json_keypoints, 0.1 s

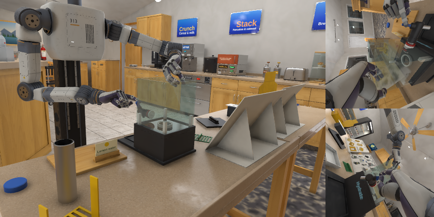R 476 40 936, 78 21 -60, 32 68 66, 0, tips 33 78 94, 29 110 121, 5 40 64, -10 38 58, -22 38 54. L 646 186 1072, 74 0 -67, 0 100 0, 28, tips 16 -25 124, 24 -69 125, 6 -68 125, -10 -40 66, -21 -39 59. Camera 1266 -517 1174, -70 68 -23, 69 72 4
{"right": {"points": [382.6, 15.5, 1007.7, 472.3, 33.5, 929.5, 478.8, 47.1, 942.6], "thumb": [33.2, 78.0, 93.9], "index": [29.0, 110.3, 120.9], "middle": [5.1, 40.0, 64.0], "ring": [-10.0, 37.8, 58.3], "little": [-22.2, 37.6, 54.4]}, "left": {"points": [556.8, 185.5, 1152.1, 646.1, 209.7, 1071.9, 646.3, 161.9, 1072.0], "thumb": [15.5, -25.3, 124.3], "index": [24.1, -68.7, 125.0], "middle": [6.4, -67.6, 125.0], "ring": [-9.8, -40.0, 66.1], "little": [-21.1, -39.5, 59.2]}}

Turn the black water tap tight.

{"right": {"points": [384.0, -9.5, 988.4, 473.2, 8.5, 909.6, 479.8, 22.1, 922.6], "thumb": [33.2, 78.7, 94.5], "index": [28.8, 109.7, 121.1], "middle": [5.1, 40.0, 63.9], "ring": [-10.1, 37.8, 58.3], "little": [-22.0, 37.7, 54.3]}, "left": {"points": [557.2, 185.0, 1151.9, 646.4, 205.6, 1071.8, 646.6, 165.1, 1071.8], "thumb": [14.9, -29.3, 124.3], "index": [24.1, -64.7, 125.0], "middle": [6.4, -63.2, 125.0], "ring": [-9.9, -40.0, 66.2], "little": [-20.8, -39.5, 59.2]}}
